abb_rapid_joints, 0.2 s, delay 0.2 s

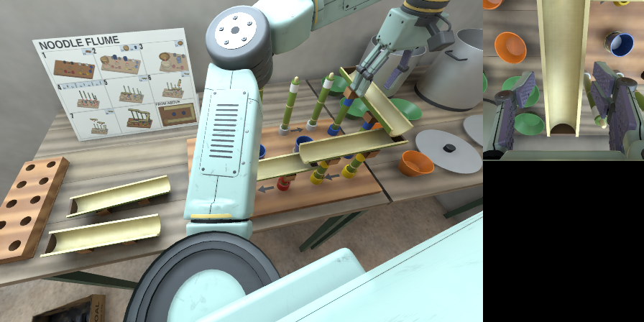R joints 21 113 77 72 70 108 92, 499 -489 235, 0 0 -100, 18 98 0, 72. Torso joints 589. Base. Head -22 54. Camera 224 -28 509, 55 -22 -81, -38 -93 0
MoveAbsJ [20.8,113.5,77.4,72.5,70.4,108.0,91.5], vmax, fine, tool0;
g_MoveTo 72.0;
Set_torso [589.0];
Set_base [0.0,0.0,0.0];
Set_head [-22.1,54.0];

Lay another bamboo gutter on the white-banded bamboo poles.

MoveAbsJ [12.4,116.0,72.7,80.8,65.7,109.4,83.1], vmax, fine, tool0;
